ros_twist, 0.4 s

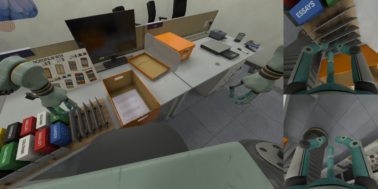R 291 -545 230, -2 1 -100, -86 -50 1, 27, tips 0 -22 147, 19 11 147, -19 11 147. L 393 308 197, 0 0 -100, 92 38 0, 18, tips 0 17 147, 15 -9 146, -15 -9 147. Base. Head -10 52. Camera 98 -14 625, 60 -11 -79, -17 -98 0

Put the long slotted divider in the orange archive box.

right_twist: {linear: {x: -0.001, y: 0.001, z: 0.001}, angular: {x: 0.00, y: 0.00, z: 0.00}}
right_gripper: {position: 0.028}
right_thumb: {thumb_x: 0.000, thumb_y: 0.000, thumb_z: 0.000}
right_index: {index_x: 0.000, index_y: 0.000, index_z: 0.000}
right_middle: {middle_x: 0.000, middle_y: 0.000, middle_z: 0.000}
left_twist: {linear: {x: -0.138, y: 0.184, z: -0.016}, angular: {x: 0.01, y: 0.00, z: -0.03}}
left_gripper: {position: 0.018}
left_thumb: {thumb_x: 0.000, thumb_y: 0.000, thumb_z: 0.000}
left_index: {index_x: 0.000, index_y: 0.000, index_z: 0.000}
left_middle: {middle_x: 0.000, middle_y: 0.000, middle_z: 0.000}
cmd_vel: {linear: {x: 0.000, y: 0.000}, angular: {z: 0.000}}
head: {pan: 0.00, tilt: 0.00}
